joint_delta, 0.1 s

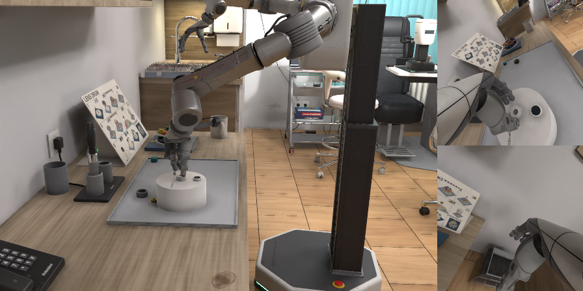R joints 71 77 -60 105 -113 69 -126, 633 -295 380, 0 0 -100, 100 -8 0, 104, tips 9 -10 133, 25 112 135, 7 113 135, -11 113 131. L joints 12 86 -38 84 131 -49 -81, 455 602 116, 0 0 -100, -56 83 0, 38, tips 14 -24 134, 25 -78 136, 7 -78 135, -11 -43 71. Torso joints 807. Base. Camera 118 1794 574, 18 -94 -30, -98 -19 1

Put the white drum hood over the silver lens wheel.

L500484498487492501494499t500499500i500501500m500501500r500500500
